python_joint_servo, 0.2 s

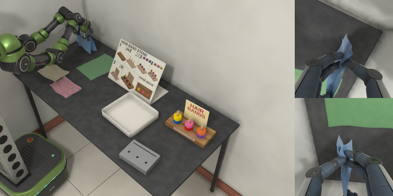R joints -18 54 59 -18 -69 -157, 806 -24 931, 13 -1 -99, -99 9 -13, 0, tips 0 -4 142, 12 9 145, -12 7 145. L joints -11 54 61 -14 -69 -162, 821 103 931, 13 2 -99, 98 12 13, 0, tips 0 4 142, 12 -9 145, -12 -9 145. Torso joints 490. Base. Camera -586 -1556 2214, 59 42 -69, 58 -82 0
right.servo_j([-0.317, 0.949, 1.031, -0.312, -1.210, -2.744])
right.gripper.move(0.000)
right.move_thumb(0.000, -0.004, 0.142)
right.move_index(0.012, 0.009, 0.145)
right.move_middle(-0.012, 0.007, 0.145)
left.servo_j([-0.201, 0.934, 1.062, -0.252, -1.203, -2.829])
left.gripper.move(0.000)
left.move_thumb(0.000, 0.004, 0.142)
left.move_index(0.012, -0.009, 0.145)
left.move_middle(-0.012, -0.009, 0.145)
torso.move(0.490)
base.move(0.000, 0.000, 0.000)

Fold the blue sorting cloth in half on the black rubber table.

right.servo_j([-0.313, 0.961, 1.017, -0.318, -1.197, -2.747])
right.move_thumb(0.000, 0.008, 0.135)
right.move_index(0.012, -0.004, 0.140)
right.move_middle(-0.012, -0.004, 0.140)
left.servo_j([-0.204, 0.950, 1.042, -0.260, -1.184, -2.823])
left.move_thumb(0.000, -0.007, 0.136)
left.move_index(0.012, 0.004, 0.140)
left.move_middle(-0.012, 0.004, 0.140)
